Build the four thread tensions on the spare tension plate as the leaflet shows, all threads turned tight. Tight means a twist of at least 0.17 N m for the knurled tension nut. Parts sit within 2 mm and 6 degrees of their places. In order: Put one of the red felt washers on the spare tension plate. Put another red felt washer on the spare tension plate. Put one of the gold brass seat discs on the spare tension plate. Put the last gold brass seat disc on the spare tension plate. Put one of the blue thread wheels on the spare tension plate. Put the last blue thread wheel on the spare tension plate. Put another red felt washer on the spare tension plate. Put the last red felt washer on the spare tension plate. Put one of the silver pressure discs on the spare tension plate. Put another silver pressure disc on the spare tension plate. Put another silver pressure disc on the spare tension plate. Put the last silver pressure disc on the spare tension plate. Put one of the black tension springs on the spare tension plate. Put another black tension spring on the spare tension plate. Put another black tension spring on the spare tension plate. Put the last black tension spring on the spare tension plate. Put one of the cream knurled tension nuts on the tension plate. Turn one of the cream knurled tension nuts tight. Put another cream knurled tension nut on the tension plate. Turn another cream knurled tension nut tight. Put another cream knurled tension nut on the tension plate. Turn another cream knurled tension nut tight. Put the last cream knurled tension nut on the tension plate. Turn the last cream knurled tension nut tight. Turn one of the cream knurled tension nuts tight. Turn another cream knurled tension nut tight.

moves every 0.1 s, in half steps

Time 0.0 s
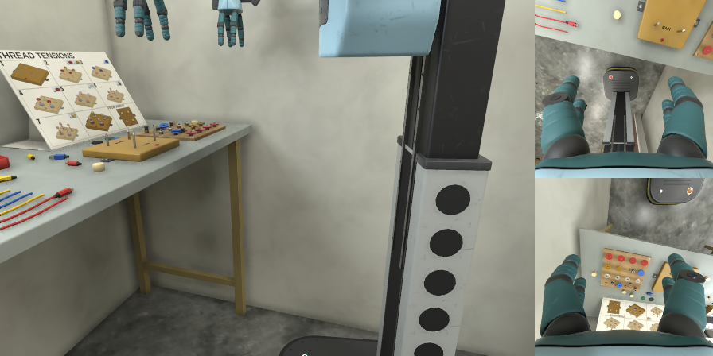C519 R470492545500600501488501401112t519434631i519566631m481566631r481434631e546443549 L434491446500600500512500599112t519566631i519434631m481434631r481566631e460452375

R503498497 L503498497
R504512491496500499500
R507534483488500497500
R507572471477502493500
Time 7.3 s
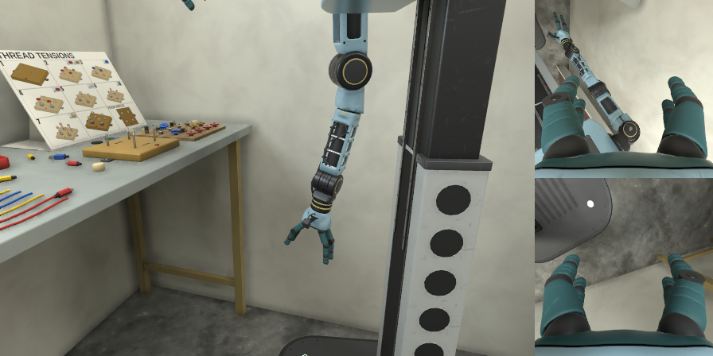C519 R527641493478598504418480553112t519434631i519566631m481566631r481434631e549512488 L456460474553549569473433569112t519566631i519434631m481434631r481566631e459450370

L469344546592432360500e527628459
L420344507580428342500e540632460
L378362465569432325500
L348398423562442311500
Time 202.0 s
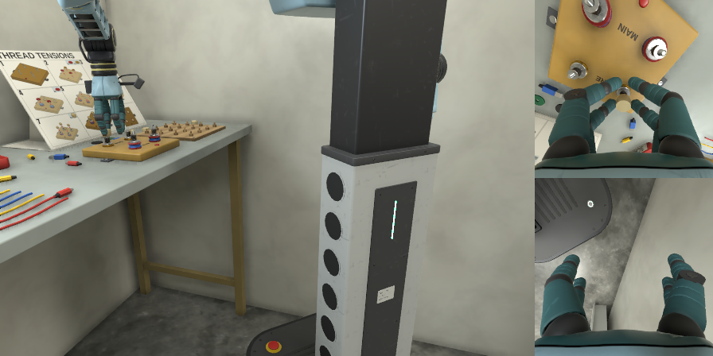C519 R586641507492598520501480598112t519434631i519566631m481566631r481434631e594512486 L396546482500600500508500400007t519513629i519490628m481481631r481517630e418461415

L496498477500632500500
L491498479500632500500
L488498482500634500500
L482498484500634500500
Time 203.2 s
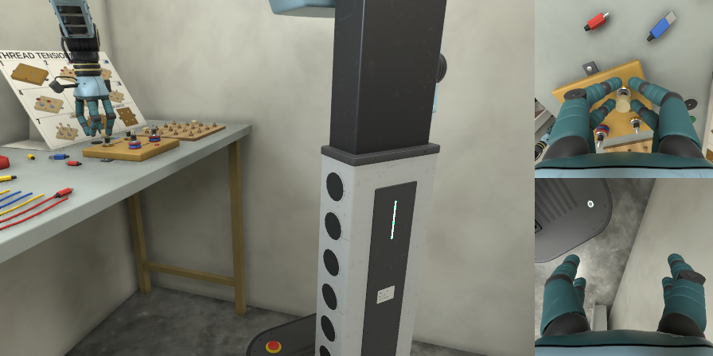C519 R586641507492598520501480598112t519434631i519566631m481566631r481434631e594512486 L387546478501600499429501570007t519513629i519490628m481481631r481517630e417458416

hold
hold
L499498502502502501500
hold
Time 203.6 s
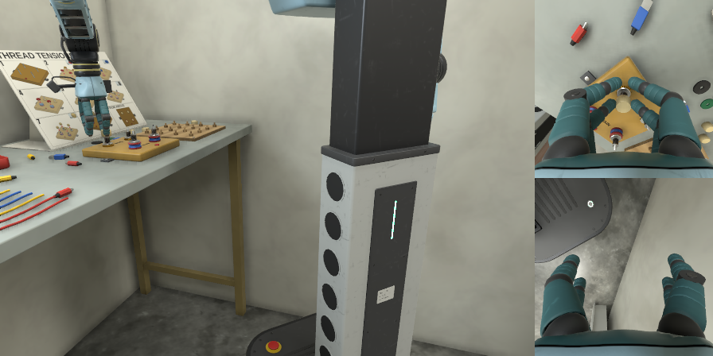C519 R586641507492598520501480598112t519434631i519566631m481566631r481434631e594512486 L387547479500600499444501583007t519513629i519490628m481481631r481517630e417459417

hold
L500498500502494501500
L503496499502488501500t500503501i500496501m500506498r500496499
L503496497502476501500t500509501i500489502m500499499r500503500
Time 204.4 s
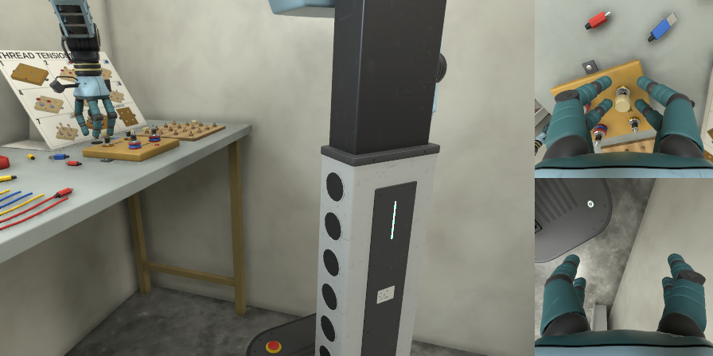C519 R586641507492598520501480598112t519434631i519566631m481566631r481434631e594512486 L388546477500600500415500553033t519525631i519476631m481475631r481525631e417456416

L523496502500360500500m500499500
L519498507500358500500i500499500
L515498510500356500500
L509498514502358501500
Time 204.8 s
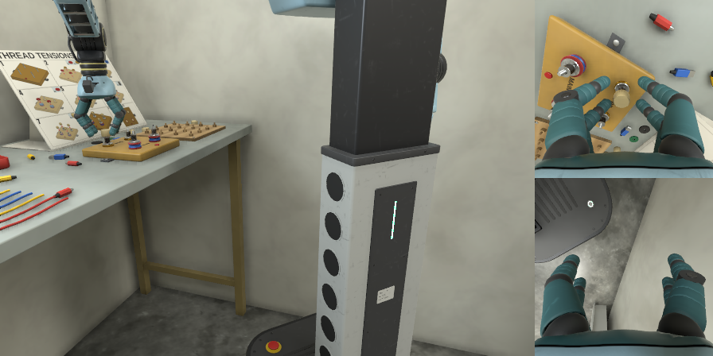C519 R586641507492598520501480598112t519434631i519566631m481566631r481434631e594512486 L391546479500600500404500470035t519526631i519474631m481474631r481526631e417457416

L506498513502358501500
L500498511500358500500e512540498
L496500509500358500500
L493500506500358500500
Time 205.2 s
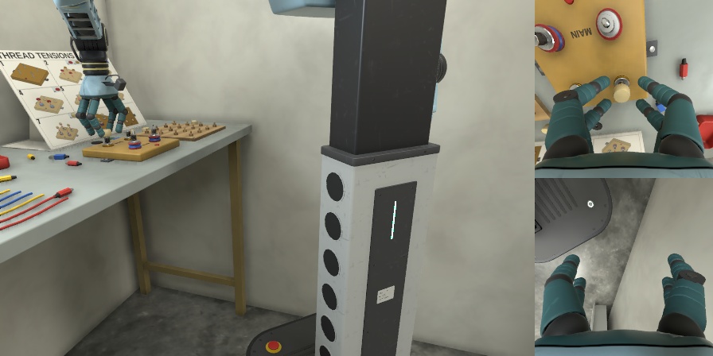C519 R586641507492598520501480598112t519434631i519566631m481566631r481434631e594512486 L391546481500600500461500408036t519526631i519474631m481474631r481526631e419463415

L493498502500358500500
L493498495500358500500
L495498491502358501500
L499500487501358503500
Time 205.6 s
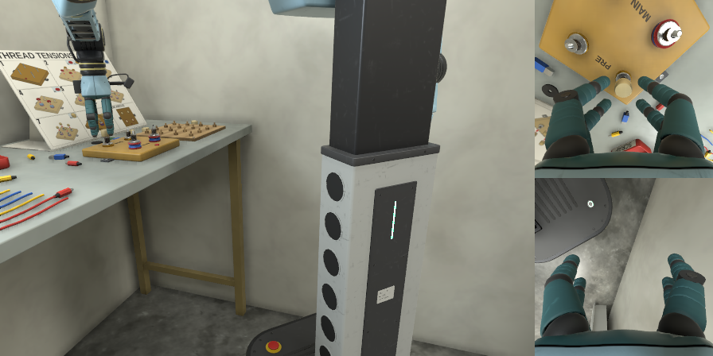C519 R586641507492598520501480598112t519434631i519566631m481566631r481434631e594512486 L389546480501600500545500411036t519526631i519474631m481474631r481526631e420467415

L502498484499358502500
L508498484500358500500
L513498484500358500500
L518498488500358500500
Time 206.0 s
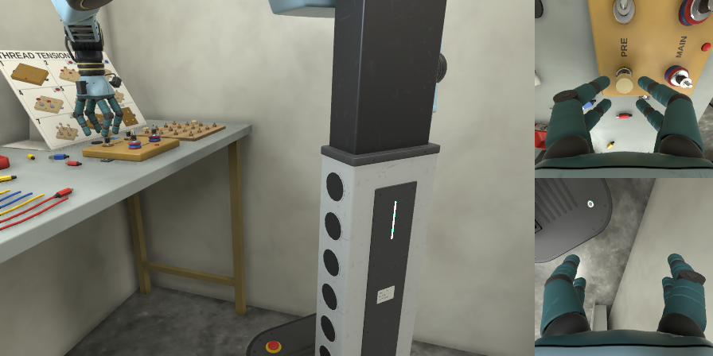C519 R586641507492598520501480598112t519434631i519566631m481566631r481434631e594512486 L390546478500600500597500476036t519526631i519474631m481474631r481526631e423471412

L522498494500358500500
L523500501500358500500
L522500509499358502500e525542503
L520500514499356502500e523542511
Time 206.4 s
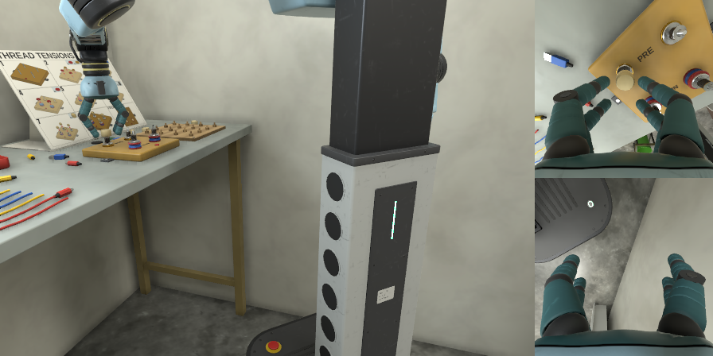C519 R586641507492598520501480598112t519434631i519566631m481566631r481434631e594512486 L394546477500600500581500559036t519526631i519474631m481474631r481526631e428478410

L516498519500356500500
L513498522500358500500
L506498522500360500500
L503498520500370500500
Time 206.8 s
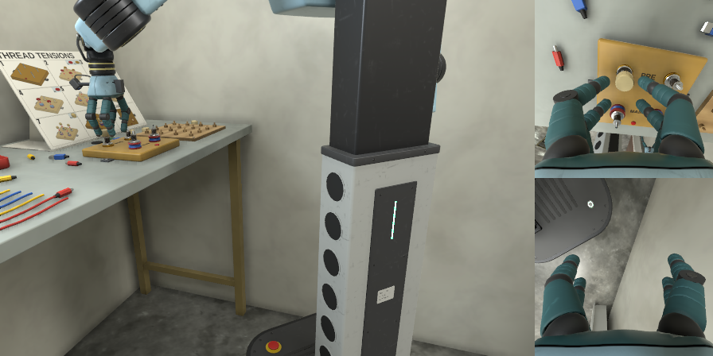C519 R586641507492598520501480598112t519434631i519566631m481566631r481434631e593512486 L395546481500600500507500600036t519526631i519474631m481474631r481526631e433487414

L496498520499382502500e561584563
L496498516500404500500e587600590
L503500510498440499500e574578579
L507502503e541538544
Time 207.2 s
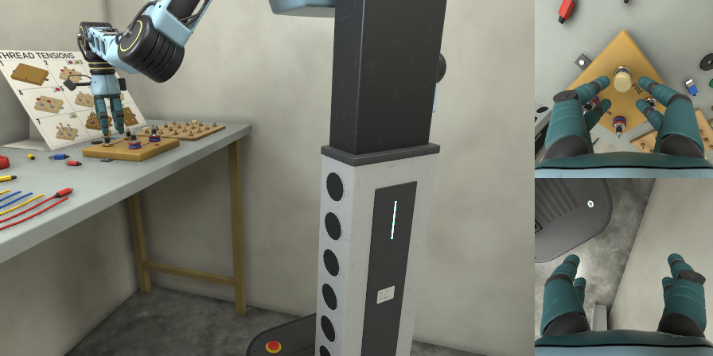C519 R586641507492598520501480598112t519434631i519566631m481566631r481434631e593512486 L395546484501600501449499586036t519526631i519474631m481474631r481526631e445501427

hold
hold
hold
hold
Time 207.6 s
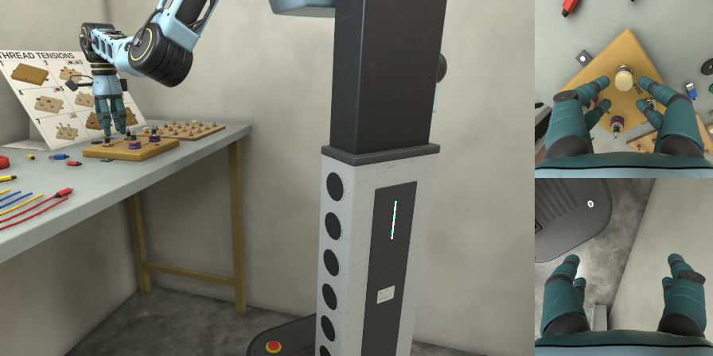C519 R586641507492598520501480598112t519434631i519566631m481566631r481434631e594512486 L395546484500600500446500584036t519526631i519474631m481474631r481526631e446502429

hold
hold
L503498499
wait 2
L504498500500502500500t500490500i500510500m500510500r500490500
L504498500500504500500t500498499i500504499m500504499r500496499
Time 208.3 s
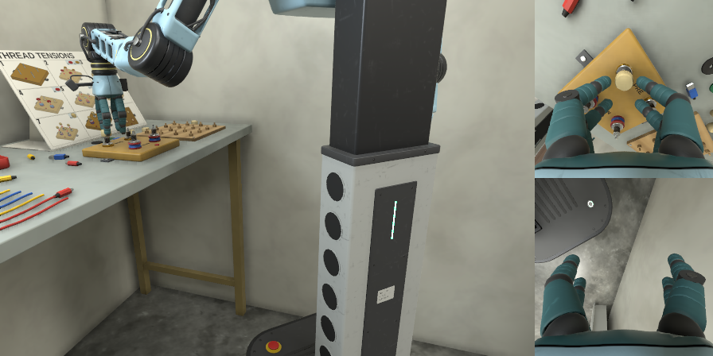C519 R586641507492598520501480598112t519434631i519566631m481566631r481434631e594512486 L395546484500600500447500585027t519521631i519478631m481478631r481522631e446502428

L505498498500506500500t500494498i500510497m500510497r500490497
L503498497502506501500t500495500i500505500m500505500r500495500
L503498497502510501500t500497501i500503501m500503501r500497501
L503498497500520500500t500503501i500497501m500502501r500498501
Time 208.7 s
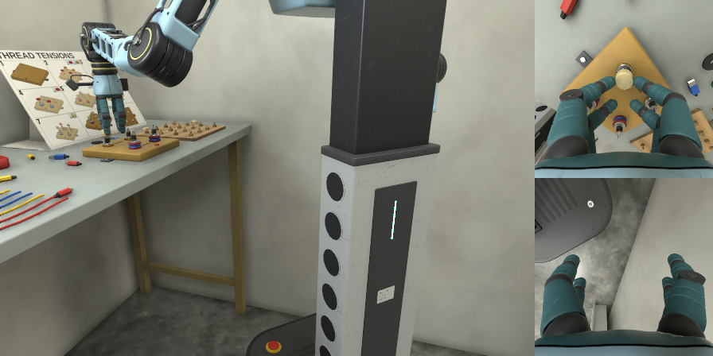C519 R586641507492598520501480598112t519434631i519566631m481566631r481434631e594512486 L395546484500600500451500587022t519520631i519481631m481483631r481517631e446502428

L506500491500556500500t500498499i500502499m500501500r500499500
L507500483500596500500t500493497i500509497m500507497r500493497
L504498478500624500500t500488497i500515495m500513495r500487495e468460444
L501498477500636500500t500489497i500517494m500514495r500487495e462452444
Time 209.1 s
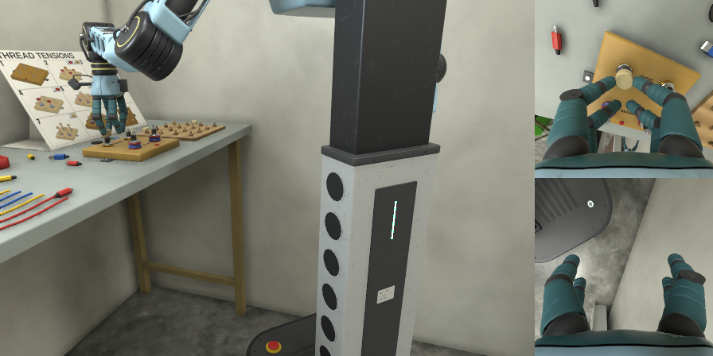C519 R586641507492598520501480598112t519434631i519566631m481566631r481434631e594512486 L396546481500600500506500600019t519518631i519482631m481492628r481508628e443499422

L496498477500638500500
L491498479500638500500i500517494m500505498
L488498482500638500500
L484498485501638498500
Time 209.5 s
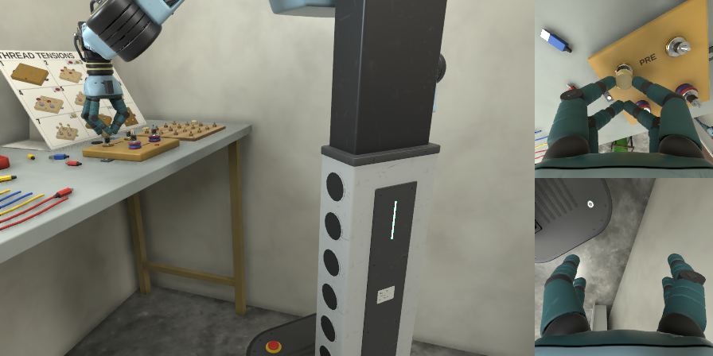C519 R586641507492598520501480598112t519434631i519566631m481566631r481434631e593512486 L394546478500600500579500562019t519517631i519482631m481494627r481507627e437490414

L483500489501638498500
L481500495500638500500
L479498498500638500500
L481498503500638500500
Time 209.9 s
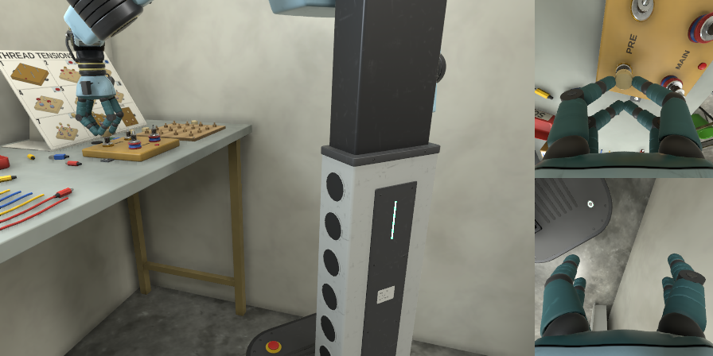C519 R586641507492598520501480598112t519434631i519566631m481566631r481434631e593512486 L390546477500600500598500482019t519517631i519482631m481494627r481507627e430482412

L482498508500638500500
L484498513500638500500
L487498516500638500500
L491498518500638500500
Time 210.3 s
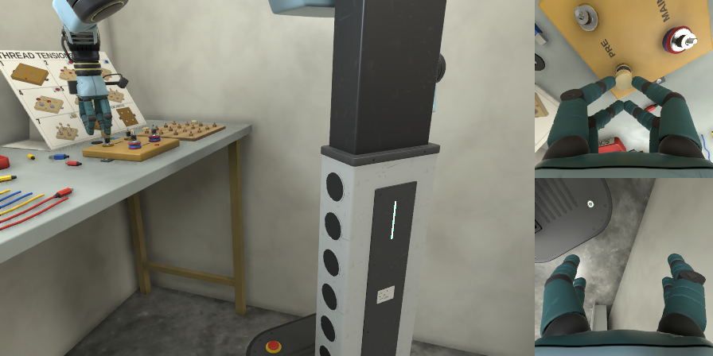C519 R586641507492598520501480598112t519434631i519566631m481566631r481434631e593512486 L387546479500600500553500415019t519517631i519482631m481494627r481507627e425475414

L495498519500638500500
L500500522500638500500
L505500521500638500500
L509498521500638500500
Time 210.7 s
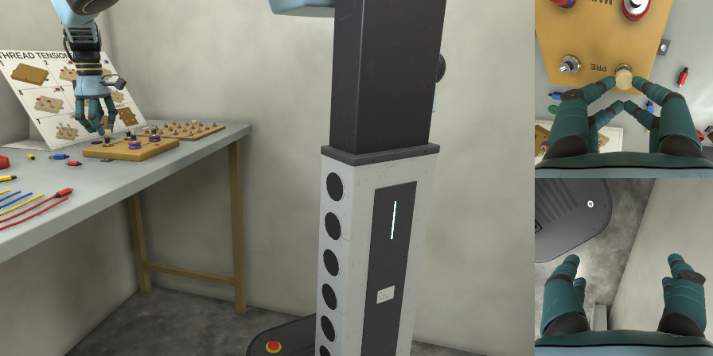C519 R586641507492598520501480598112t519434631i519566631m481566631r481434631e593512486 L387546483500600500472500404019t519517631i519482631m481494627r481507627e421471417

L514498519500638500500
L518498516502638501500
L521498513502638501500
L525500508500638500500
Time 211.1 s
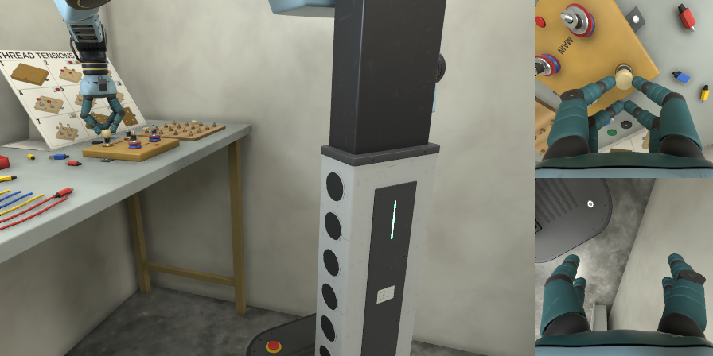C519 R586641507492598520501480598112t519434631i519566631m481566631r481434631e593512486 L389546486500600500410500457019t519517631i519482631m481494627r481507627e420469419

L526500504500638500500
L526500500500638500500
L526500495500638500500
L523500490500638500500
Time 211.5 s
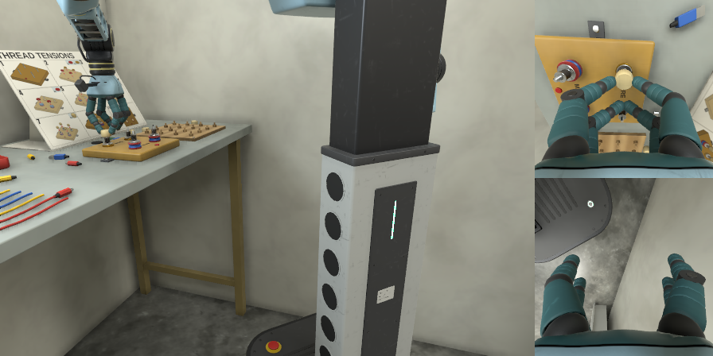C519 R586641507492598520501480598112t519434631i519566631m481566631r481434631e593512486 L393546486500600500408500539019t519518631i519483631m481494627r481507627e418465419

L521500485500638500500
L517498483500630500500
L512500485500592500500
hold
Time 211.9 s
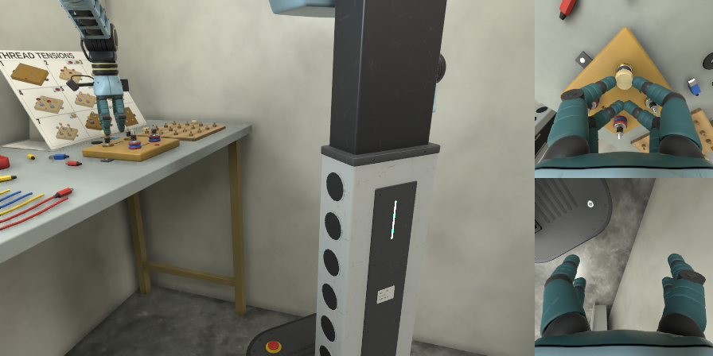C519 R586641507492598520501480598112t519434631i519566631m481566631r481434631e593512486 L396546484499600500454499589019t519518631i519483631m481494627r481507627e417459417

hold
hold
hold
L503498499498496499500t500492497i500513495m500503498r500496498
L502498501500484500500t500497499i500504498m500501499r500499499
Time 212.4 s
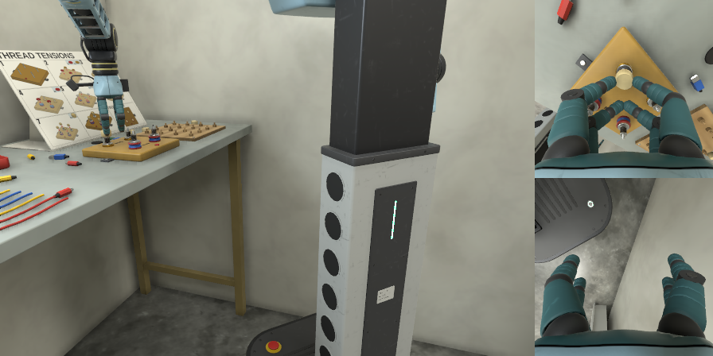C519 R586641507492598520501480598112t519434631i519566631m481566631r481434631e593512486 L396546483500600500456500590019t519518631i519483631m481494627r481507627e417459417

L497500507500444500500t500501500i500499500m500499500r500501500
L491500512500400500500t500503500i500497500m500497500r500503500
L486498514500368500500t500505500i500495500m500495501r500505501
L483498510500358500500t500506500i500493500m500488502r500512502
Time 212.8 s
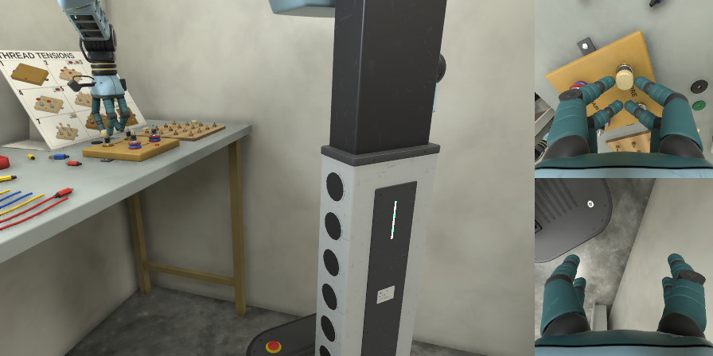C519 R586641507492598520501480598112t519434631i519566631m481566631r481434631e593512486 L394546485500600500419500558026t519522631i519480631m481491628r481509627e418463418

L480498507500354500500t500503500i500495500m500487503r500513503
L478498502500354500500i500498500m500489503r500511503
L480498496499354502500m500493502r500507502
L482498491499354502500m500496501r500504501e510522497
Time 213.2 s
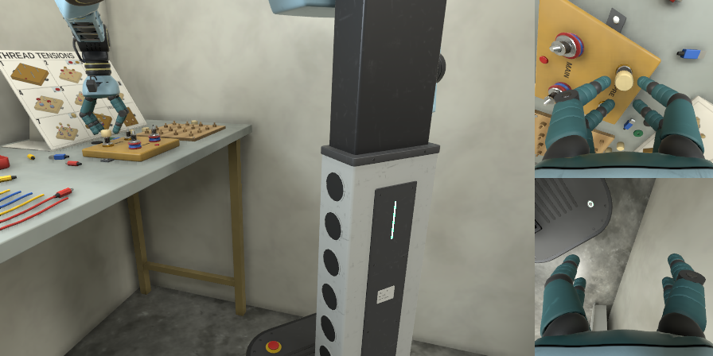C519 R586641507492598520501480598112t519434631i519566631m481566631r481434631e593512486 L390546486501600500404501474033t519525631i519475631m481478631r481522631e419468419

L484498487499354502500
L486500481500354500500m500498500
L488498480502356501500r500501500
L494498476499356502500
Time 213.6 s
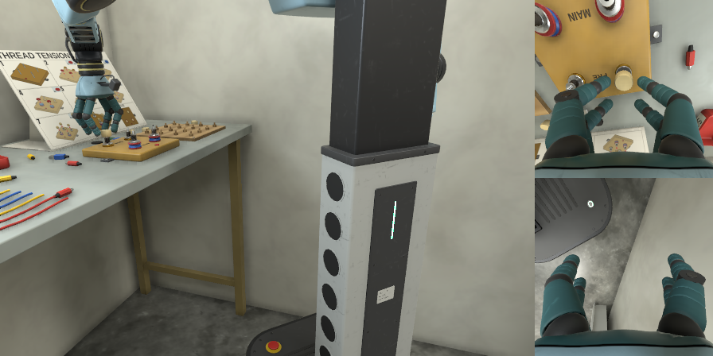C519 R586641507492598520501480598112t519434631i519566631m481566631r481434631e593512486 L387546483501600500460500408033t519525631i519475631m481476631r481524631e421471418

L501498477499356502500
L507498477500354500500
L511498478500354500500
L515498478500354500500
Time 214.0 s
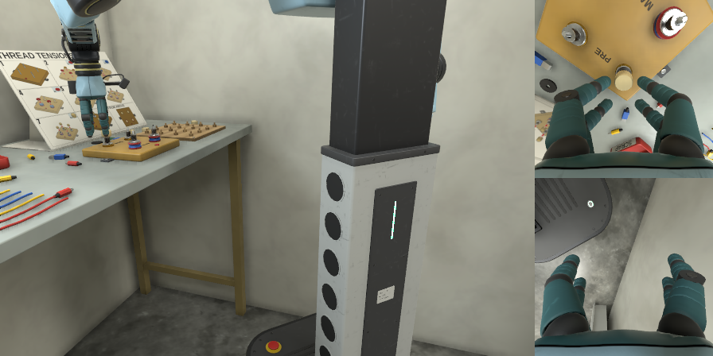C519 R586641507492598520501480598112t519434631i519566631m481566631r481434631e593512486 L387546479500600500546500411033t519525631i519475631m481475631r481524631e423473414

L520498482500354500500
L522500487499354502500
L524500492500354500500
L525500497500354500500
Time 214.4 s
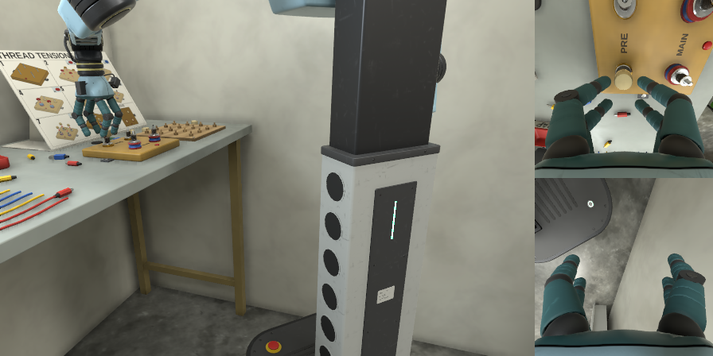C519 R586641507492598520501480598112t519434631i519566631m481566631r481434631e593512486 L390546477500600500598500479033t519525631i519475631m481475631r481524631e428479411

L525498501500354500500
L525498508500354500500
L523498511498354499500
L519498516498356499500
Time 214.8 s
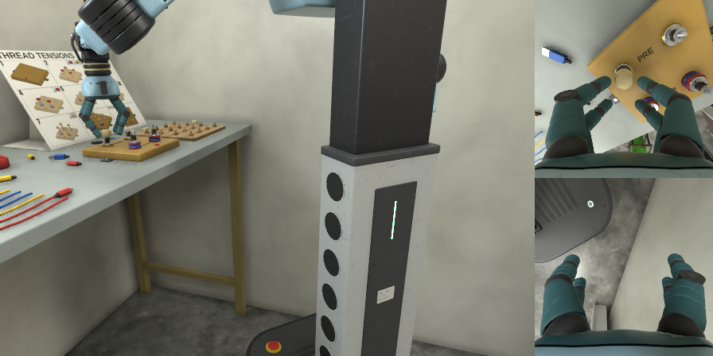C519 R586641507492598520501480598112t519434631i519566631m481566631r481434631e593512486 L394546478500600501577499563033t519525631i519475631m481475631r481524631e435488413

L514500519498356499500
L510500523499354502500e534548544
L506500524499354502500
L502498522499362502500
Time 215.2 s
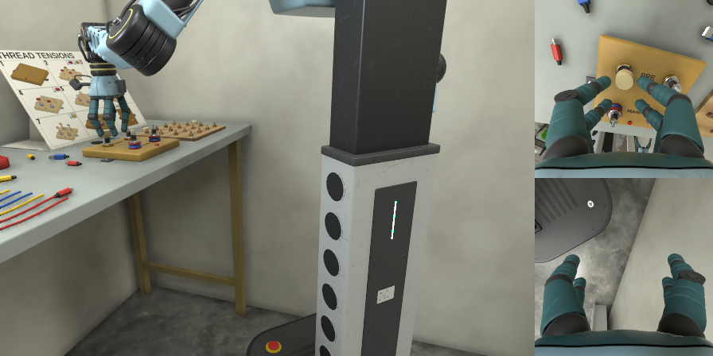C519 R586641507492598520501480598112t519434631i519566631m481566631r481434631e593512486 L396546481500600500500500600033t519525631i519475631m481475631r481524631e442497420

L500498515500404500500
L501498509500452500500
hold
hold
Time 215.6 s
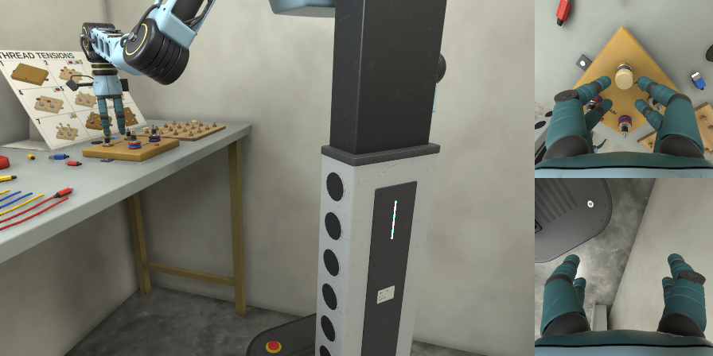C519 R586641507492598520501480598112t519434631i519566631m481566631r481434631e593512486 L396546483500600500459500591033t519525631i519475631m481475631r481524631e445501426

L501500498
Lt500494500i500506500m500506500r500494500
Lt500499500i500503500m500503500r500498500
L503498499500504500500t500495499i500508498m500508498r500492498
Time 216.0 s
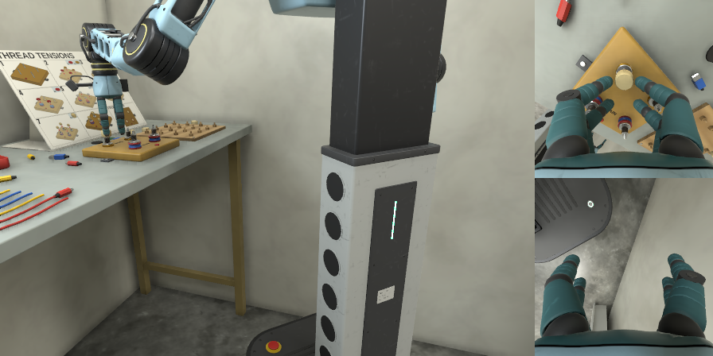C519 R586641507492598520501480598112t519434631i519566631m481566631r481434631e593512486 L396546483500600500459500591027t519522631i519479631m481478631r481521631e445501426

L503498499500506500500t500495500i500505500m500505500r500495500
L503498499500506500500t500496500
L503498497500510500500t500502501i500498501m500503501r500497501
L504498495500520500500t500498499i500503499m500501499r500499499
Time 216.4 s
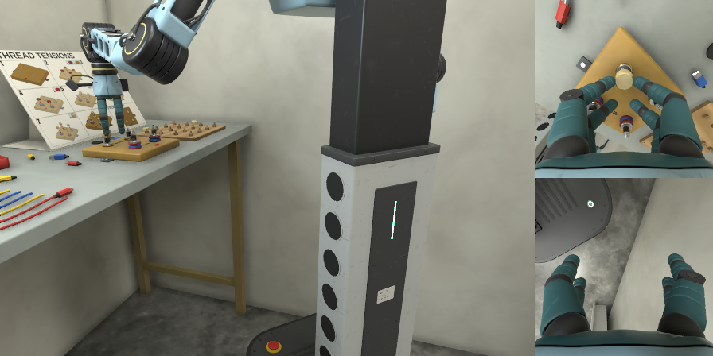C519 R586641507492598520501480598112t519434631i519566631m481566631r481434631e593512486 L396546483500600500462500593022t519520631i519481631m481483631r481517631e445501425

L504500489500560500500t500494498i500509497m500507497r500493497
L503500482499600502500t500489497i500515495m500512495r500488495e471466454
L502500477500630500500t500489496i500516494m500513495r500487495
L497498475500642500500t500489497i500517494
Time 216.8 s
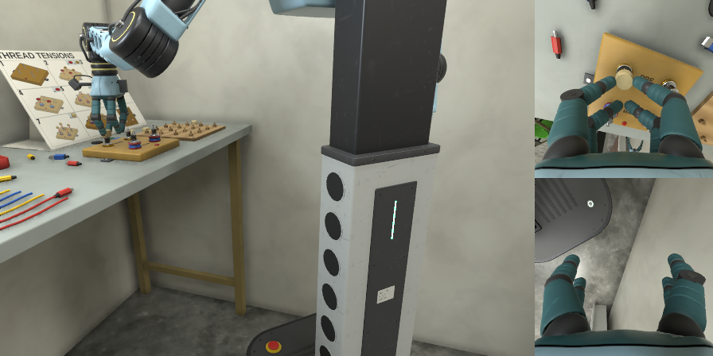C519 R586641507492598520501480598112t519434631i519566631m481566631r481434631e594512486 L396546481500600500511500599019t519518631i519483631m481493627r481507627e441496419

L492498477501644498500t500489496
L488498480500646500500
L484498485500644500500
L483498489500644500500
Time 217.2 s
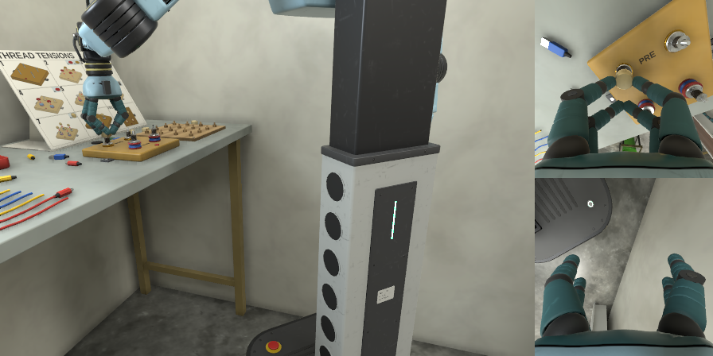C519 R586641507492598520501480598112t519434631i519566631m481566631r481434631e594512486 L394546477500600500584500554019t519518630i519483631m481494627r481506627e434487413

L480500492501644498500e459444490
L479500498501644498500
L480498503500646500500
L482498508500644500500
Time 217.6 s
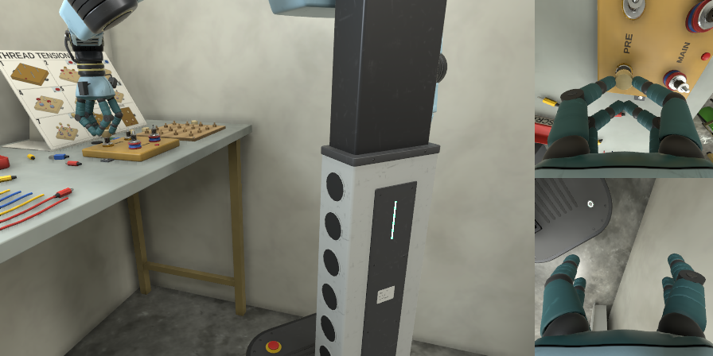C519 R586641507492598520501480598112t519434631i519566631m481566631r481434631e594512486 L390546477500600500595500470019t519518630i519482631m481494627r481506627e428478412

L484498513500644500500
L487498516500644500500
L492498520500646500500
L496498522500646500500
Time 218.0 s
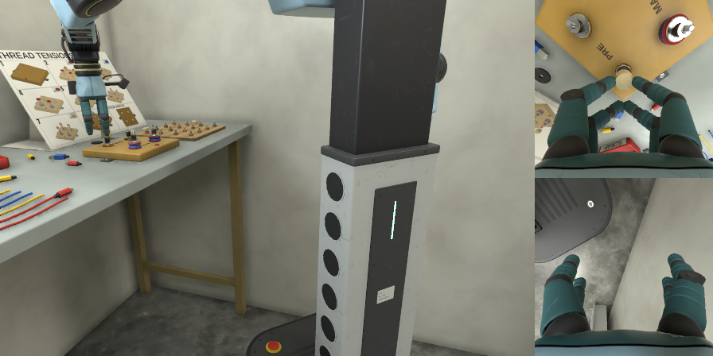C519 R586641507492598520501480598112t519434631i519566631m481566631r481434631e594512486 L387546480500600500537500407019t519517630i519482631m481494627r481506627e423472415

L502498522500646500500
L506498522500644500500
L512498520500644500500
L517498517500644500500
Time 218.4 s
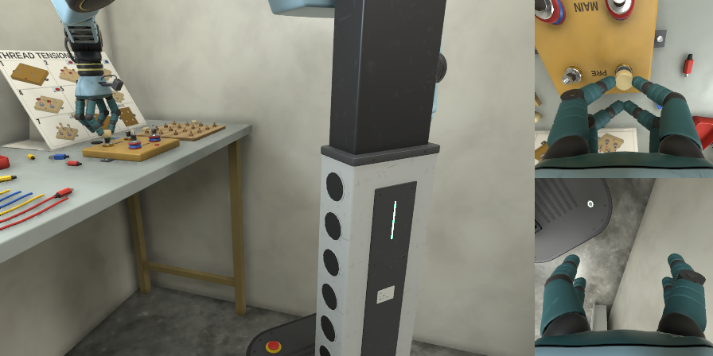C519 R586641507492598520501480598112t519434631i519566631m481566631r481434631e594512486 L387546484500600500452500412019t519517630i519482631m481494627r481506627e420470418

L520498514500644500500
L523498511500644500500
L526498506500646500500
L528498500500646500500
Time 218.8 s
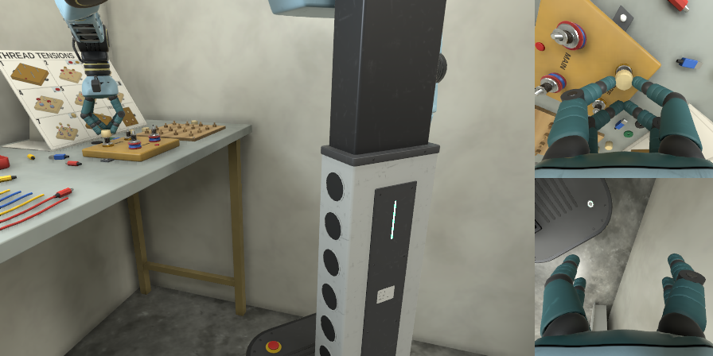C519 R586641507492598520501480598112t519434631i519566631m481566631r481434631e594512486 L390547486500600500402500481019t519518630i519482631m481494627r481506627e419468419

L527498496500644500500
L525498491500644500500
L523498485500644500500
L519498484500636500500
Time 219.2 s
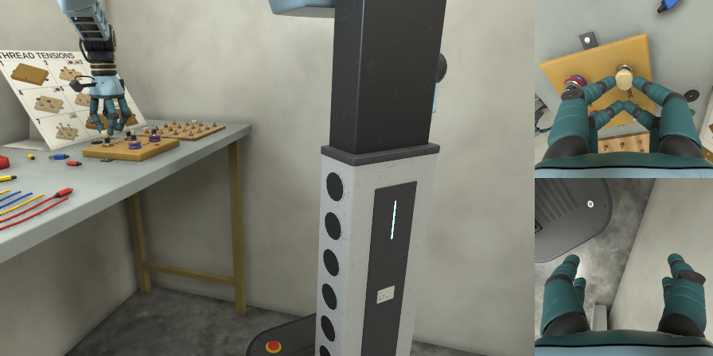C519 R586641507492598520501480598112t519434631i519566631m481566631r481434631e594512486 L394547485500600500423500564019t519518630i519483631m481494627r481506627e417463418

L512498485501596498500
L507498492
hold
L503498499500502500500
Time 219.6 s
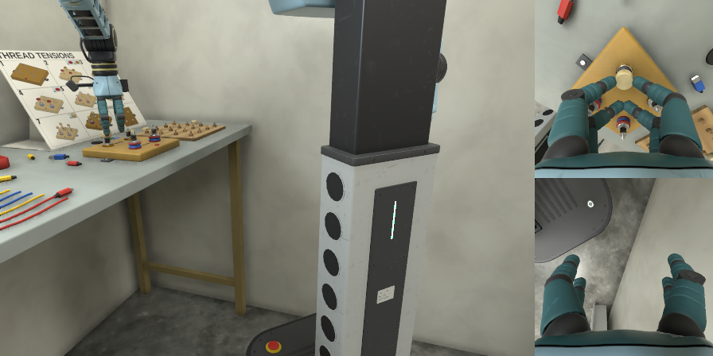C519 R586641507492598520501480598112t519434631i519566631m481566631r481434631e594512486 L396546483500600500456500590019t519518630i519483631m481494627r481506627e417459417

hold
Lt500492498i500513495m500503499r500497499
L503498499500496500500t500497500i500504499m500501500r500499500
L502498501502484501500t500501500i500499500m500499500r500501500
L497500507502444501500t500503500i500497500m500497500r500503500
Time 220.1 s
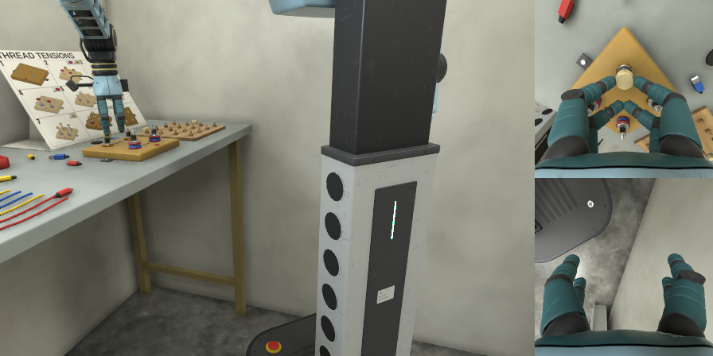C519 R586641507492598520501480598112t519434631i519566631m481566631r481434631e594512486 L395546483500600500454500589021t519520631i519482631m481493627r481507627e417459417

L491500512500400500500t500505499i500495500m500495500r500505500
L486498514500370500500t500506500i500493500m500488502r500512502
L483498510500358500500t500503500i500495500m500487503r500513503
L480498507499356502500m500489503r500511503e510534506
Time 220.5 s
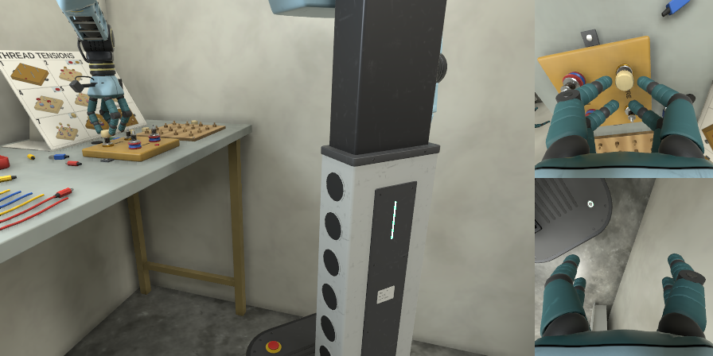C519 R586641507492598520501480598112t519434631i519566631m481566631r481434631e594512486 L393546486500600500408500539033t519525631i519476631m481483629r481517629e418464418

L480498503499356502500t500499500m500493502r500507502
L480498496500356500500r500504501
L482498491500356500500
L484500487500356500500
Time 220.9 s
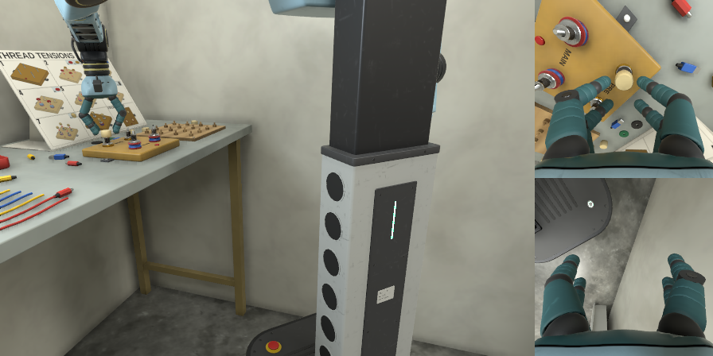C519 R586641507492598520501480598112t519434631i519566631m481566631r481434631e593512486 L389546485500600500411500454033t519524631i519475631m481477631r481523631e419468419

L487500484500356500500m500499500
L490498481500356500500
L494498476500356500500
L499498476500356500500
